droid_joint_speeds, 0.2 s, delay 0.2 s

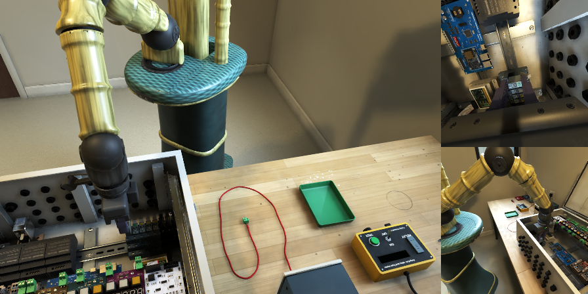R joints -15 51 20 93 -25 39 -88, 538 250 115, 1 1 -100, -71 -71 -1, 28. Torso joints 708. Camera 797 639 746, -64 -36 -68, -51 86 3

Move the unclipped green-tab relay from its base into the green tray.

[0.03, -0.10, 0.06, -0.05, 0.05, 0.16, -0.04, 1.00, -0.001]
